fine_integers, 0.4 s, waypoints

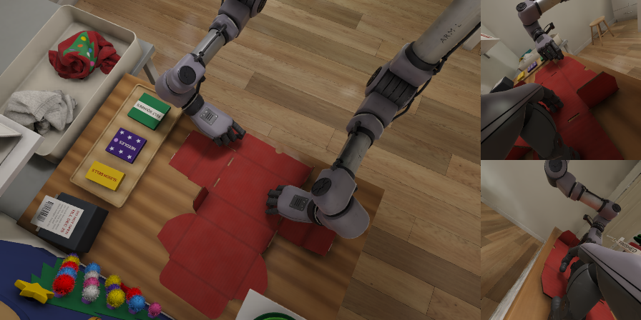R 359 -151 13, 1 28 -96, 4 96 28, 27, tips 15 16 110, 23 73 110, 5 44 75, -11 40 66, -27 38 60. L 442 101 17, 1 -1 -100, -2 100 -1, 79, tips 15 0 125, 25 -93 125, 5 -94 125, -15 -94 122, -38 -93 108. Base. Camera 656 105 890, -27 -20 -94, -53 85 -3
35925,-15094,1340,581,31020,4427,2745,1491,1599,11012,2332,7338,10965,500,4350,7485,-1132,4023,6603,-2702,3752,5989,44224,10099,1677,-272,31298,-144,7869,1509,47,12460,2470,-9272,12497,500,-9370,12512,-1497,-9374,12189,-3772,-9292,10764,0,0,0

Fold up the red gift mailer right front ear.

35699,-13253,4674,594,30654,6523,1285,1556,2296,10816,2326,7350,10970,500,4357,7487,-1131,4020,6537,-2703,3751,5997,43723,10289,556,-390,31428,-23,6378,1715,-471,12547,2468,-9279,12494,500,-9311,12639,-1490,-9395,12188,-3764,-9309,10780,1,21,6
